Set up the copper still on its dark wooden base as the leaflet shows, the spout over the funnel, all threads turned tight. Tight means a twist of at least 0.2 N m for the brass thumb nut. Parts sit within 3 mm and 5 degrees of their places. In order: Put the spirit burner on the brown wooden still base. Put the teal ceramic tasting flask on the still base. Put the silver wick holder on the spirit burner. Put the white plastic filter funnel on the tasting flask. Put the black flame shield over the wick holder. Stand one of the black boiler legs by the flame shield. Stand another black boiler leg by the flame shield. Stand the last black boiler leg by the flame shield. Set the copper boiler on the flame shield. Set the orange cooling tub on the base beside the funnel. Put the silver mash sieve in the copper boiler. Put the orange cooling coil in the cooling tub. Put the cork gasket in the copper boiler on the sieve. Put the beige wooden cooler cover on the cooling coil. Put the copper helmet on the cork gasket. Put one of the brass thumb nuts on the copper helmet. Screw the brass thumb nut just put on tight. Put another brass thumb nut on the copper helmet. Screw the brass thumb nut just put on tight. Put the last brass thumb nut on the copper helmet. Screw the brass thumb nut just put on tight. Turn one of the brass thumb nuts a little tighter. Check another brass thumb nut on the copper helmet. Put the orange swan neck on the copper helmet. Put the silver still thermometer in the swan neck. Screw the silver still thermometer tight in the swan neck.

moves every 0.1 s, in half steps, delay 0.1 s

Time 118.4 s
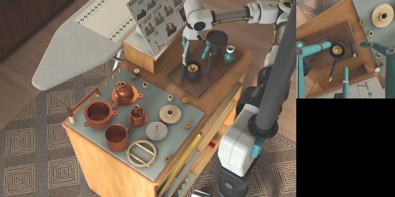C554 R527849555501600500400501502100t500443700i548528700m452528700e618772544

R364514431500480502500t500483500i516509500m485509500
R364514431500480502500t500485500i514508500m487508500
R364514431500480502500
R364514431500480502500
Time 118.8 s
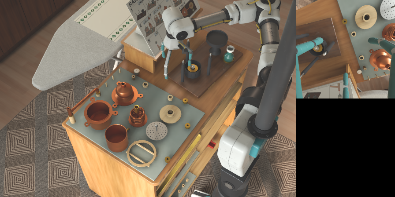C554 R506852544501600500400501491140t500424699i566538700m434538700e597772548

R364514431500480502500e362506499
R364514431500480502500m499500500e362506491
R362514430502480502500
R362514430502480502500
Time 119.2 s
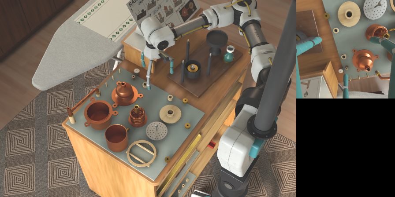C554 R484854534501600500402501480142t500423699i567539699m433539700e574774547

R364516431502480502500
R364514431500480502500
R364514431500482502500
R364514431500480502500e368510439
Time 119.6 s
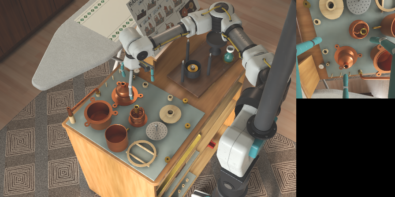C554 R463857524501600500405501470142t500423699i567539699m433539700e552776540

R364514431500480502500
R364514431502480502500
R364516431502480502500
R366516431502482502500
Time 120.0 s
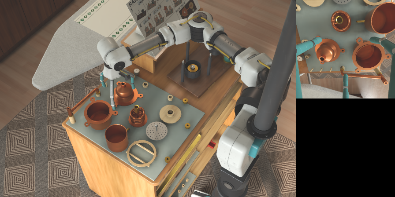C554 R441860513501600500408501460142t500423699i567539699m433539700e531778528

R382532440502484502500
R407548450502486502500
R441560468e442530432
R470556483
